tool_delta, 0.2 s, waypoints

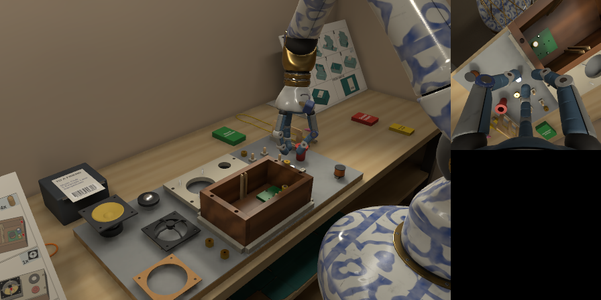R 156 455 823, -4 97 -22, -93 5 36, 23, tips 0 -20 146, 17 10 147, -17 9 146. Base. Camera 584, 0 49 87, 100 0 0

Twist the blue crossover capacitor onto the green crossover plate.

R490500501497509531501t500500500i500500500m500500500 B500500500
